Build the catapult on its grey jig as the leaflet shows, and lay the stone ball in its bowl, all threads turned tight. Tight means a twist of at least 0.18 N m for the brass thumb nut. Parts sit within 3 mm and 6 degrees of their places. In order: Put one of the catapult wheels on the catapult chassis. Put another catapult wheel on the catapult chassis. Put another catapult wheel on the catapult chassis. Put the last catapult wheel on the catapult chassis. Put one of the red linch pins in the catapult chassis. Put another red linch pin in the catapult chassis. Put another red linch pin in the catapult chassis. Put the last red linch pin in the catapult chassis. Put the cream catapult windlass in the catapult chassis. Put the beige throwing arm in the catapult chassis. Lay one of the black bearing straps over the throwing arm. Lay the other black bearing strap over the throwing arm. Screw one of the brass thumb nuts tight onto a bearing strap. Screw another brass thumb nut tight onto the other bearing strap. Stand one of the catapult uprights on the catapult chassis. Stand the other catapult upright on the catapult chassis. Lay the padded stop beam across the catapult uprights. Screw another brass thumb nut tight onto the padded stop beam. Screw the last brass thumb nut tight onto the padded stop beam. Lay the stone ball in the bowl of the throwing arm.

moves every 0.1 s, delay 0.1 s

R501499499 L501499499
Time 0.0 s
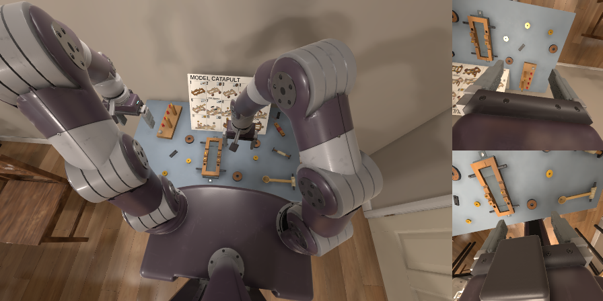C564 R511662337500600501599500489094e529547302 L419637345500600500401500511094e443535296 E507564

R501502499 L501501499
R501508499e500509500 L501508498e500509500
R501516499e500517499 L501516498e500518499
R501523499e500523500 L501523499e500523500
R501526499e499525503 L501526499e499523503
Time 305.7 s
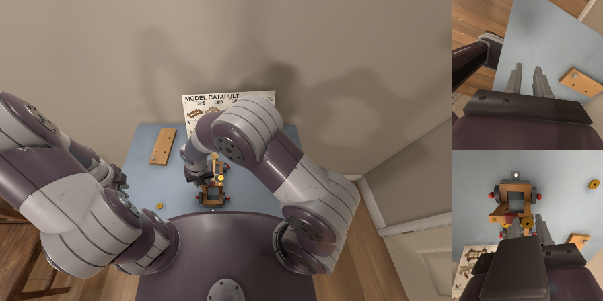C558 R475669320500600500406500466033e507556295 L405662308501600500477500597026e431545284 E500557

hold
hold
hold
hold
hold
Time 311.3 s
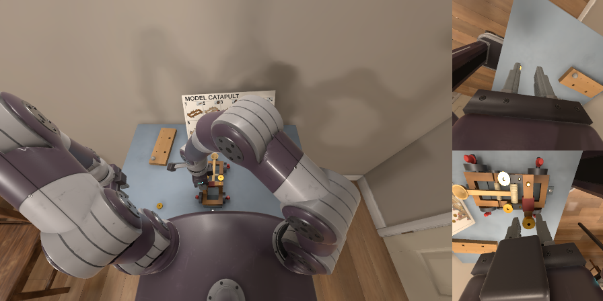C558 R475669320500600500521500402034e508556295 L406663308501600500475500597041e431545284 E500557

R503485499 L524530498500489501500
R511485500500504500500 L531539497500486500500
R523486502500509499500 L535543497500484500500
R540491503500515499500e510493499 L533541497500485501500e505533523
R555497504500520500500e528486500 L527535498500488501500
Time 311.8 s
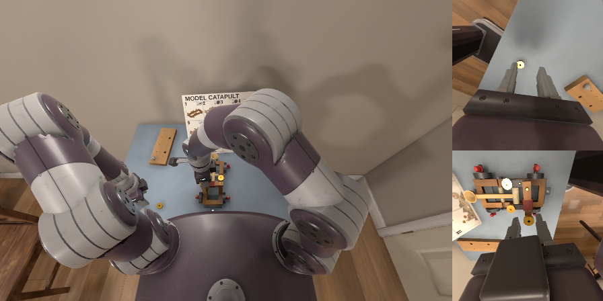C558 R480661321500600500515500401034e513550293 L419681308500600499455501589041e428556296 E500557

R563500503500523500500e519493501 L517525498500492501500e511526502
R565500503500524499500e514493503 L508516498e510518493
R565499503501524499500 L502507499
R565499503501524500500
R566500504500524499500e520497499 Le500500501
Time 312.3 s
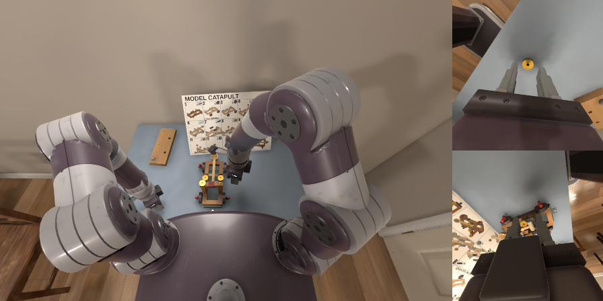C558 R511661324499600500474500403034e529543295 L426694307500600499444501583041e432568298 E500557

R565500504500524498500
R564500504500525498500 L501500500
R563500504500524498500
R559500504500522498500
R553500503500520498500
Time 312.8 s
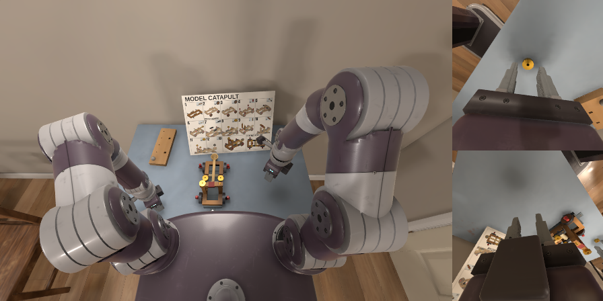C558 R545662327499600500435499424034e546542296 L426695307500600499445500583041e432568298 E500557

R539500502500514498500
R524500501500508498500
R511500501501504498500
hold
R501499499500500499500
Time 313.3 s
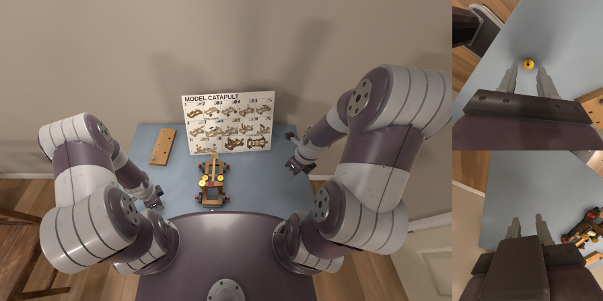C558 R563662328500600500419500441034e555543297 L426695307500600499445500583041e432568298 E500557

hold
hold
L499503499501498500500
L498508498501497499500
L498511498
